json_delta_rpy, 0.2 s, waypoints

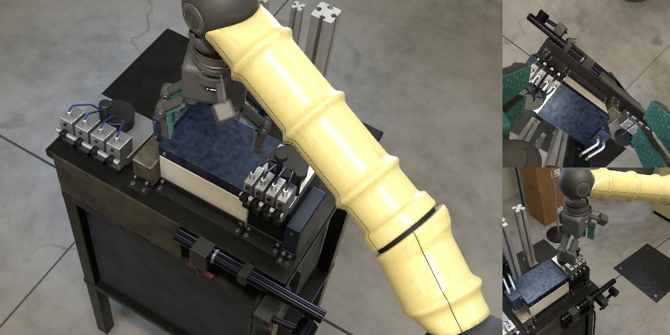R 587 -505 360, 0 1 -100, 39 92 1, 112. Camera -23 -353 1140, 56 -19 -81, -24 -97 6

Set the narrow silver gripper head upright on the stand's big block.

{"arm": {"position": {"x": 24.3, "y": -82.5, "z": -39.2}, "rotation": {"roll": -0.5, "pitch": -0.2, "yaw": -12.3}}}
